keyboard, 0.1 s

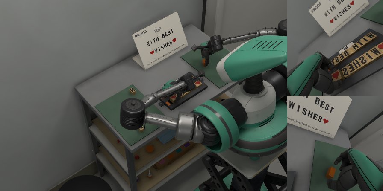R 254 1422 1501, 0 100 -1, -16 1 99, 29, tips 15 16 124, 15 77 126, 6 43 74, -10 40 66, -21 40 59. L 82 1429 1254, 0 100 0, 61 0 -79, 13, tips 15 -26 124, 15 -64 125, 6 -45 63, -10 -43 56, -22 -42 51. Base. Camera 2315, -3 75 66, 100 5 0

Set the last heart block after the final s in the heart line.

R> f2 x1 L> d1 f1 w1 x13
